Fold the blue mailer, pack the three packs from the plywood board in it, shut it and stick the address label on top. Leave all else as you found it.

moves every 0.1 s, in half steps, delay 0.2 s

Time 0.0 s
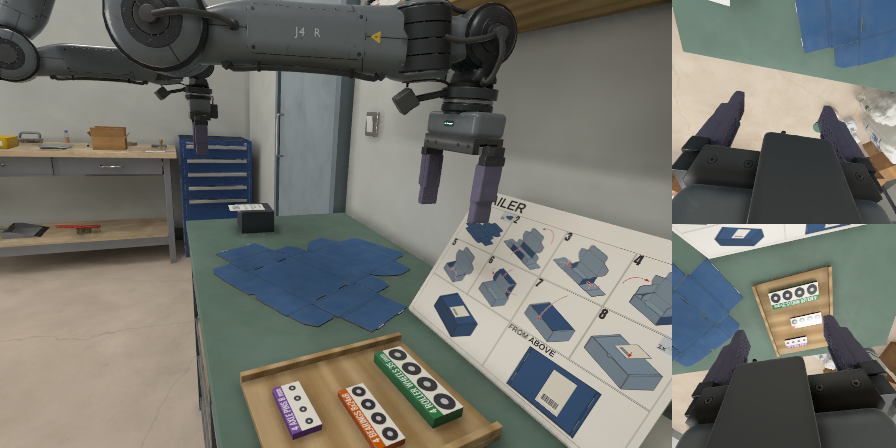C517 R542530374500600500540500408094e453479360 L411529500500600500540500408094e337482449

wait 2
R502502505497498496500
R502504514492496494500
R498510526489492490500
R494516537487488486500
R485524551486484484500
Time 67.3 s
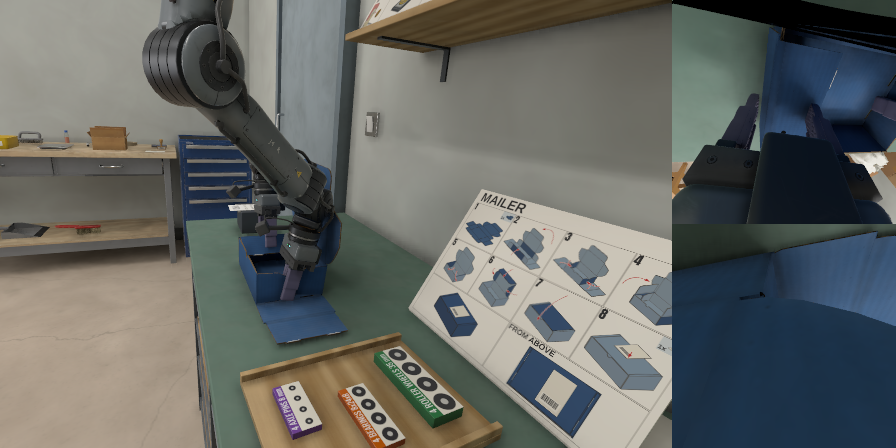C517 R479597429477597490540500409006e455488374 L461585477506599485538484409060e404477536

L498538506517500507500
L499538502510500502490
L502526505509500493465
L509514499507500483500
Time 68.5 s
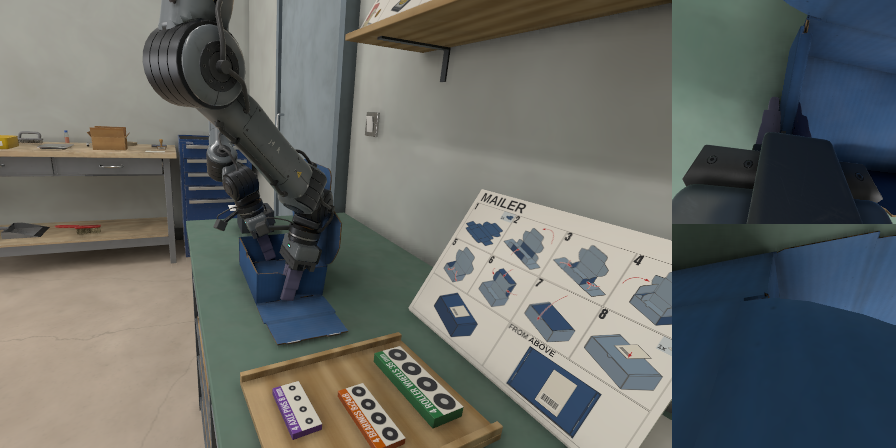C517 R479597430477597491541501409007e455488374 L462595482532594513538500408014e414482531

hold
hold
L501500503501500498500
hold
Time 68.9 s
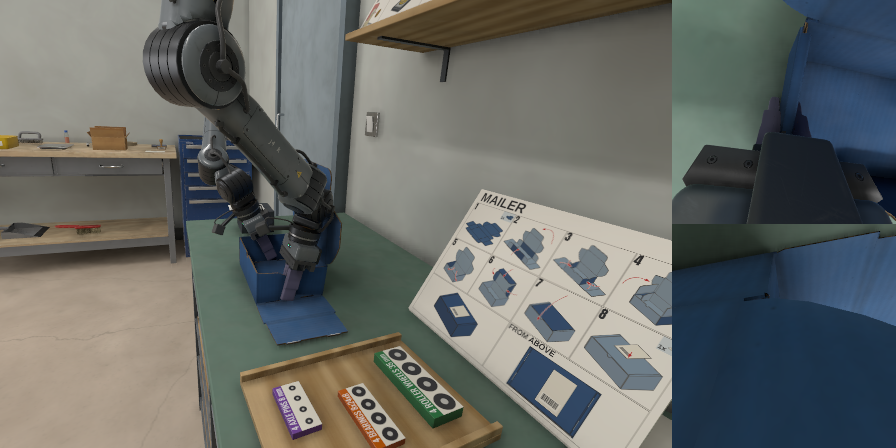C517 R479597430477597491541501409006e455488374 L462595483540590517539500408013e414483528

hold
R500510494497500501515 L505500504504500491500
R500506496 L507500505508500482500
R500500496 L507504505508498480500
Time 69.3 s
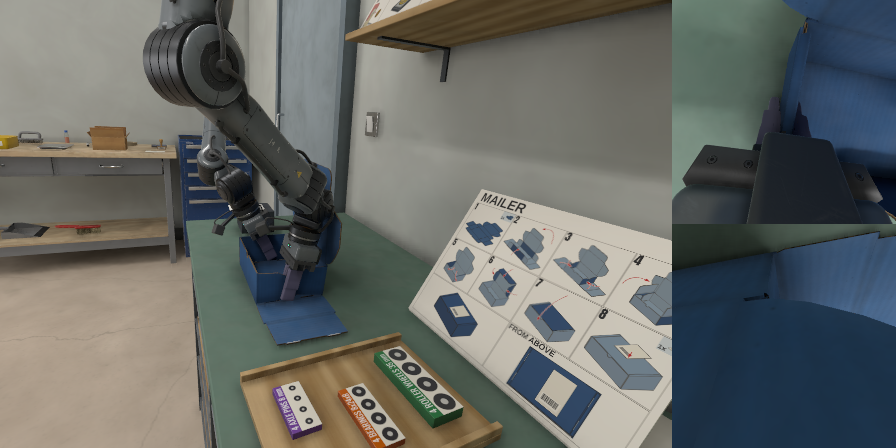C517 R479597430477597491541501409006e455488374 L463595483541589517538500408014e414483528

R500492496498500499500 L507508505508498482500
R502470496500500494500 L505514504506500485500
R504448502505500489500 L504520502
R503440499505502487500 L502524501
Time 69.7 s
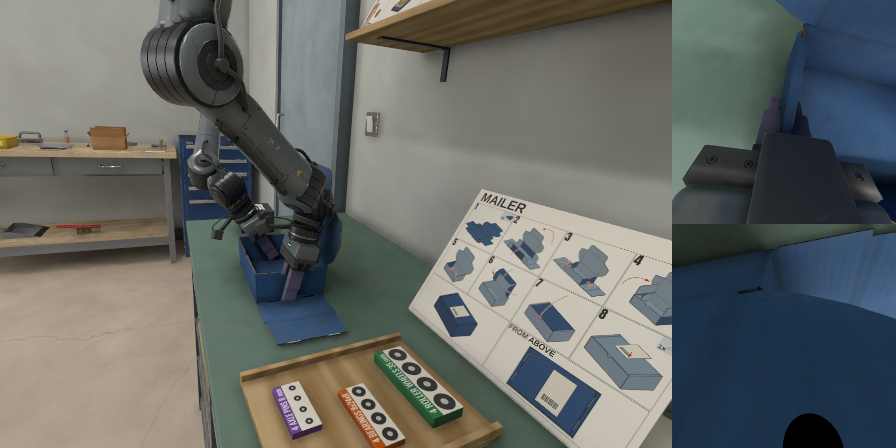C517 R479595429478597490540500409021e455488373 L464594483550584521539500408014e414484524

R504440500506502485500 L501526503
R504438500506502485500 L501526503
R504442500505502487500
R501464498504500491500
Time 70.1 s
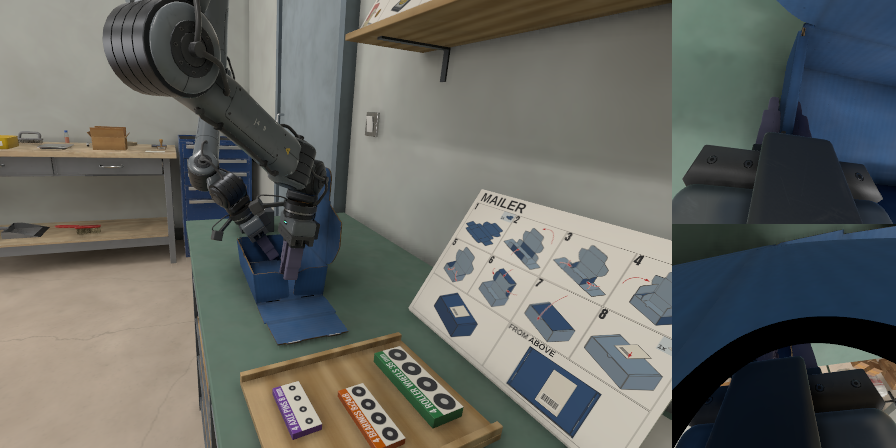C517 R480582430488599495540500408021e451485363 L464595483550584520539499408014e414484523

hold
R502498496500500500500
hold
hold
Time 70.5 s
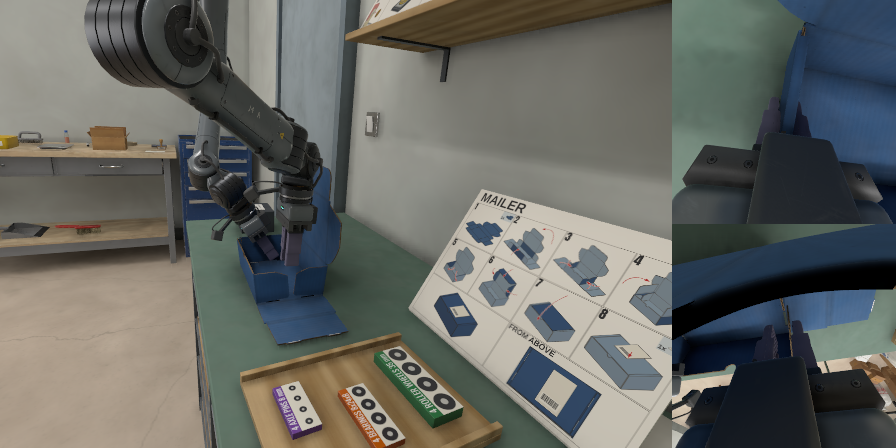C517 R480576430494600497539500408021e451483356 L464595483549585520539499408014e414484523

hold
hold
hold
R502498496
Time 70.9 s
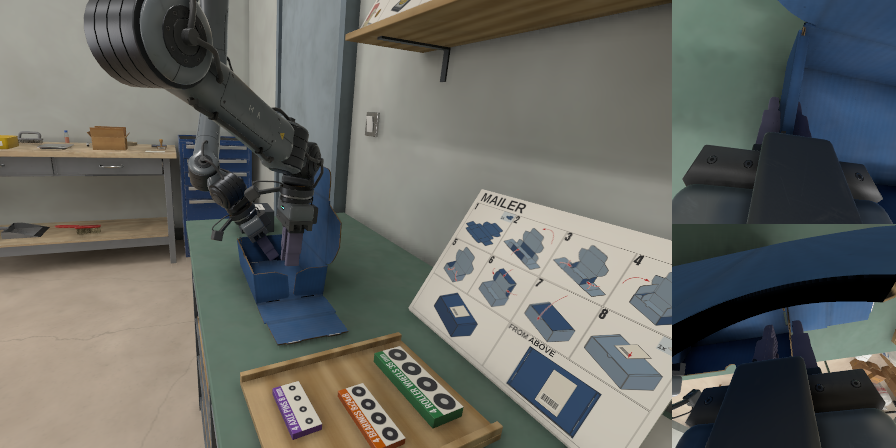C517 R480576430493600497539500408021e451483356 L464595483549585520539500408014e414484523

hold
R500500496
hold
hold
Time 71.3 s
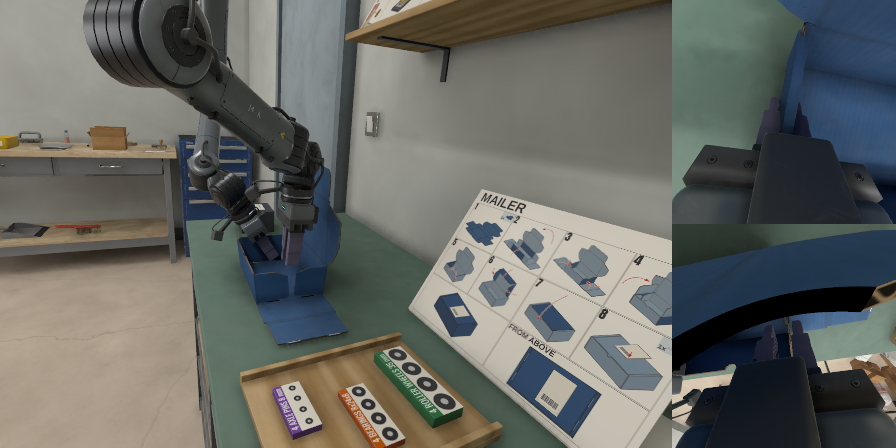C517 R481576430493600497539500408021e450483356 L464595483549585520539500408014e414484523

hold
hold
hold
hold
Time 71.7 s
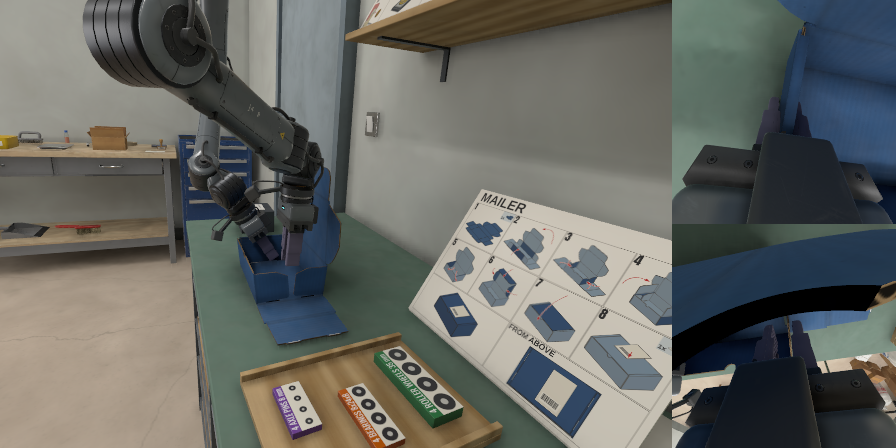C517 R480576430493600497539500408021e450483356 L464595483549585520539500408014e414484523

hold
L501526503
L501528503
hold
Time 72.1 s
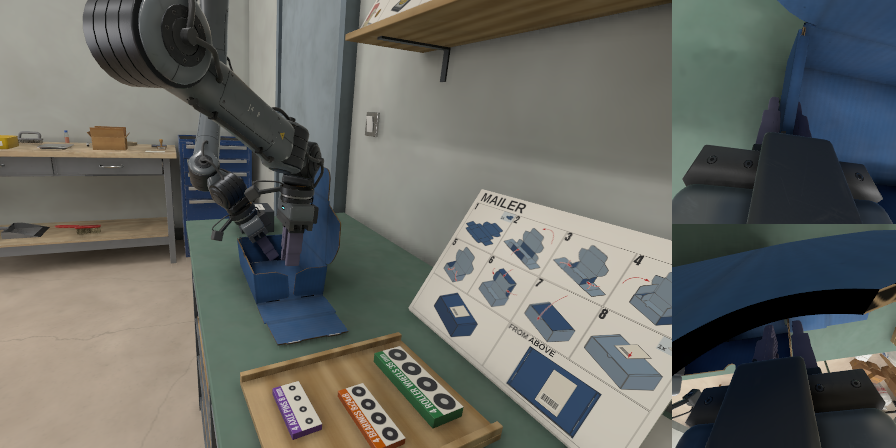C517 R480576430493600497539500408021e450483356 L464595483549585520539500408014e414484523

hold
L503528503
hold
hold
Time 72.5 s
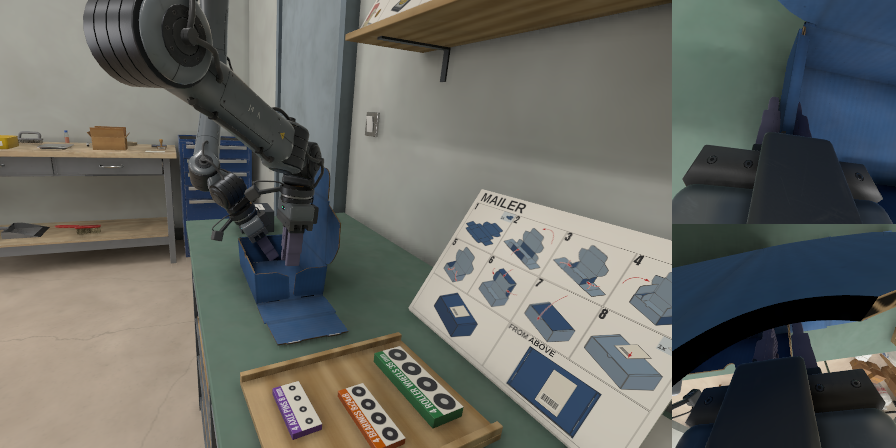C517 R480576430493600497539500408021e450483356 L464595483549585520539500408014e414484523

hold
R518492458511500500478 L503512503
R537484420522502500500e433470459 L503498503505500487490
R542484398525502502500e426466469 L504496502
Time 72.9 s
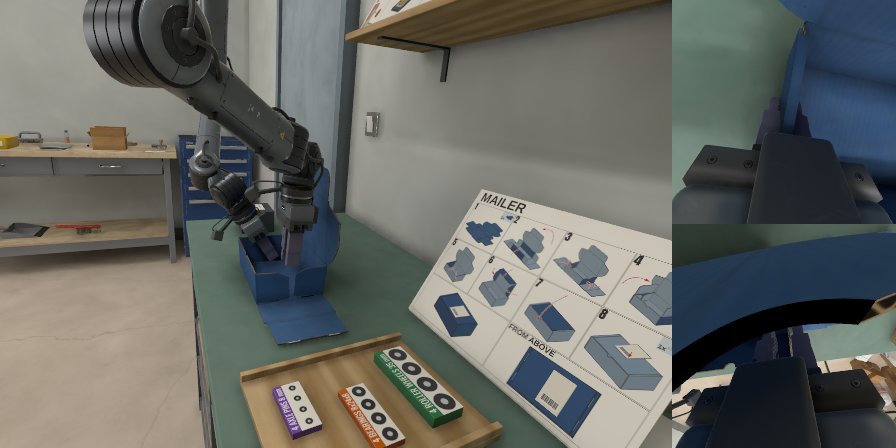C517 R481576429493600499539501408021e450483356 L464595483548585520539500408014e414484524

R545488406527500503500e446476490
R544496405529500508500e478490500 L504502502497500492500
R540502404532500511500e518502492 L503502503490500492500
R536514409535500515500 L503502503489500491500
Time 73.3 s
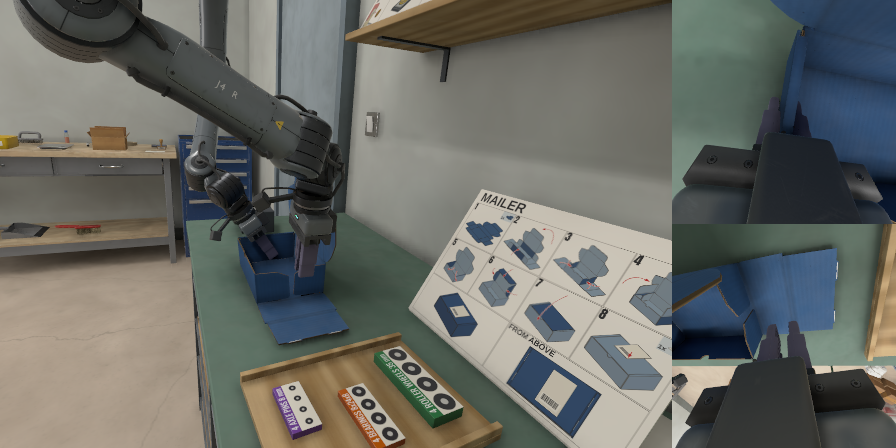C517 R490572408492598518538520410006e437477350 L463594483552583521539499408013e414484523

R534530419536500517500 L504502502489500491500
R523552449534500516500 L504500502490500492500
R514572478529500514500e603512493 L504500502490500492500e502496510
R497578507522500509500e599510502 L499502502492500494500
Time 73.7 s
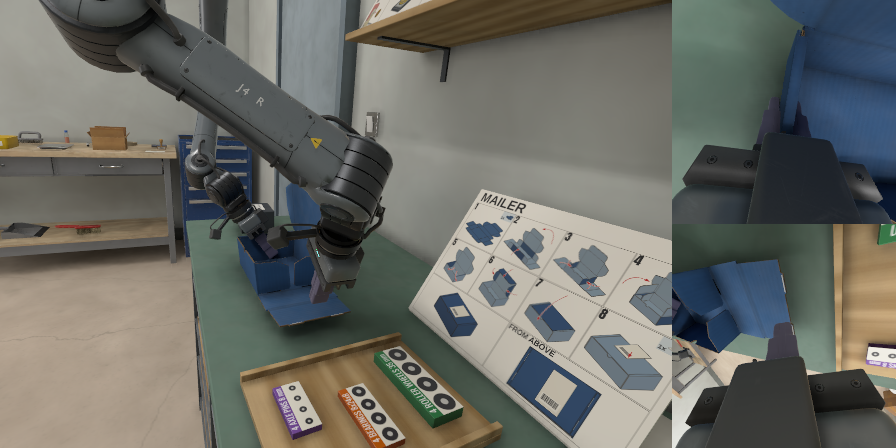C517 R498577390482588543534547419000e446478346 L463594484555582514539489408013e412483526

R486576533513500505500e573514528
R478560543507500503500e540518540
R487530525
hold
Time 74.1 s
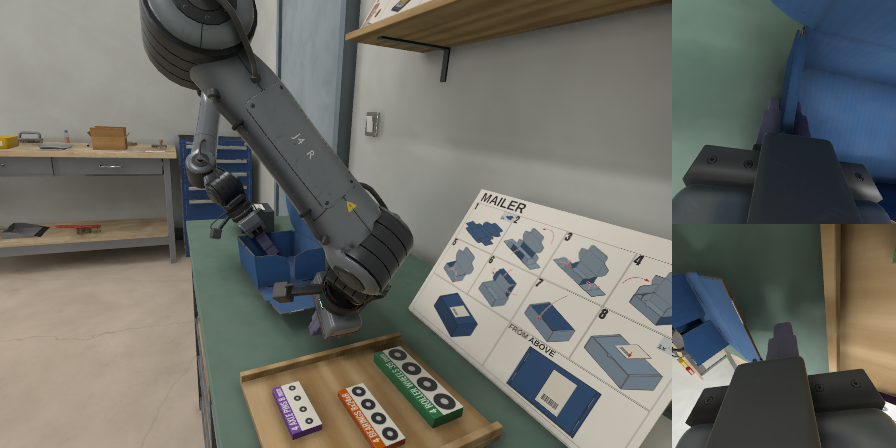C517 R497593394476579557531561427000e465481348 L464593484557581510538485409013e413482528

R499500497
hold
R495498507499500502500 L501502498501500498500
R493492517503500503500 L501502498503500499500
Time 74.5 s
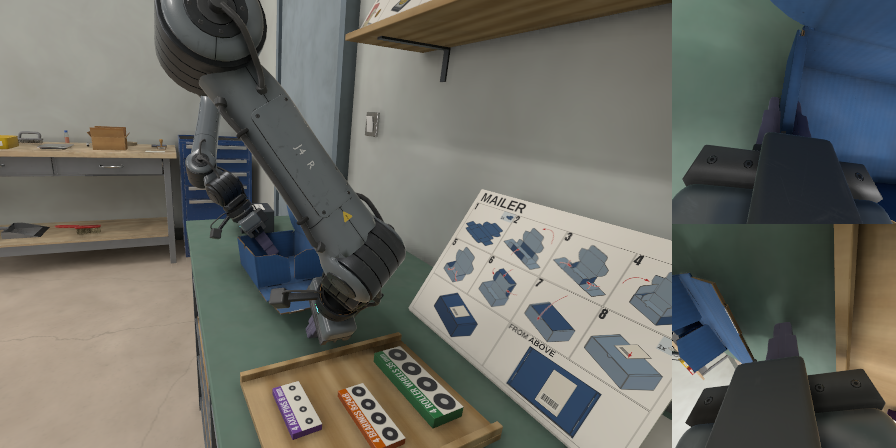C517 R496595395476579557531562428000e467482351 L464593484557581510539485409013e413482529

R493490517 L501502498506500500500
R498490506500500500500 L502502496512500503500
R499488497493500497500 L502502496516500504500
R501482498487500495500 L502502496517500505500
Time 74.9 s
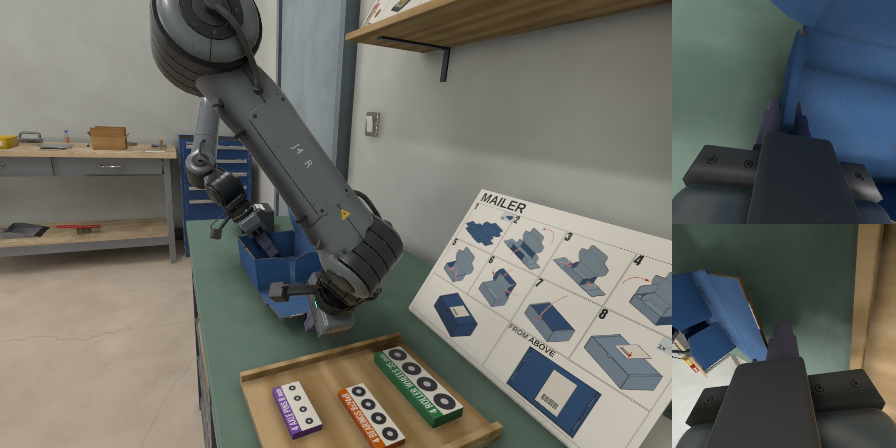C517 R495594398475578558530563428000e466483351 L464593484556582512539487409013e413483528

R495464511483500493500e436490488 L501504498514500504500
R490438524479500489500e416486489 L501508498508500501500
R484424534472500489520e413480490 L501510498
R482426538469500487500e425482497 L500512500
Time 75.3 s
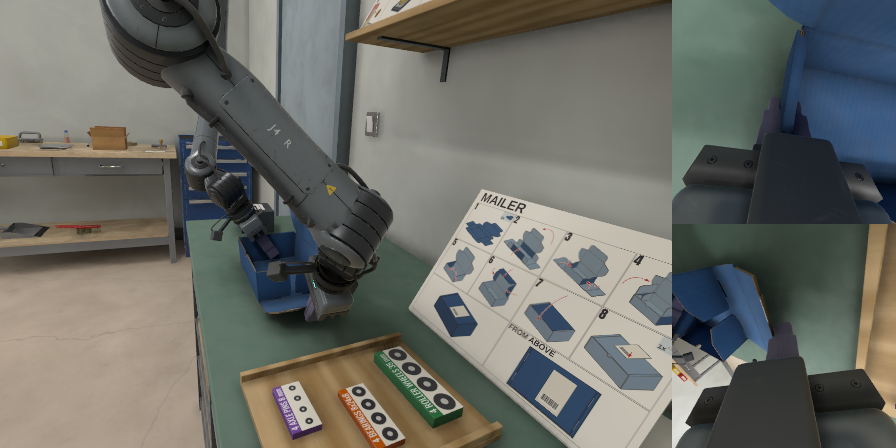C517 R494587399479585549533553422000e457481349 L464594484552583522539500408013e414484523

R482438542469500485540 L500514500
R480454548473500487500
R479468552476500490540
R477480551482500492540
